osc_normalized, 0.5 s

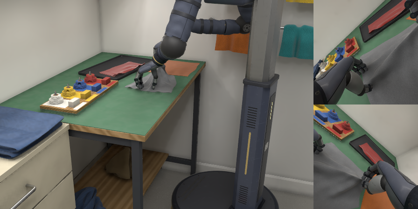R 432 -88 78, 0 0 -100, 98 20 0, 0, tips 16 43 122, 21 56 124, 4 54 124, -12 52 122, -28 54 109. L 388 108 19, 0 0 -100, -98 -20 0, 41, tips 14 -19 124, 21 -75 125, 3 -75 125, -13 -74 122, -28 -77 109. Base. Camera -512 1481 596, 49 -79 -38, -85 -53 0

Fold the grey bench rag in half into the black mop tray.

[0.000, 0.000, 0.000, 0.000, 0.000, 0.000, 1.00, 0.000, 0.000, 0.000, 0.000, 0.000, 0.000, 0.000, 0.000, 0.000, 0.000, 0.000, 0.000, 0.000, 0.000, 0.000, 0.001, 0.000, -0.032, 0.000, 0.000, 0.000, 0.17, 0.005, -0.012, 0.000, 0.000, 0.000, 0.000, 0.006, 0.002, -0.001, 0.000, 0.016, 0.000, 0.000, 0.013, 0.000, 0.000, 0.000, 0.000]
